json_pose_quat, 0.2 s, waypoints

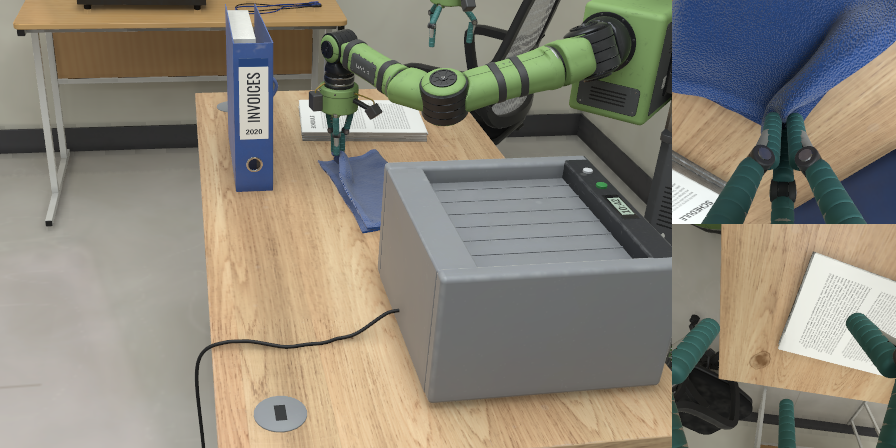R 474 54 225, 0 0 -100, 0 100 0, 102. L 528 394 53, -1 -1 -100, -43 90 -1, 6. Camera -484 1851 839, 50 -72 -48, -81 -58 4
{"right": {"position": [0.474, 0.054, 0.225], "rotation": [0.001, 0.000, 1.000, 0.000], "gripper": 0.102}, "left": {"position": [0.528, 0.394, 0.053], "rotation": [0.005, 0.223, -0.975, 0.004], "gripper": 0.006}}

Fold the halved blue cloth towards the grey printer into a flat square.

{"left": {"position": [0.541, 0.403, 0.030], "rotation": [0.011, 0.223, -0.975, 0.010]}}
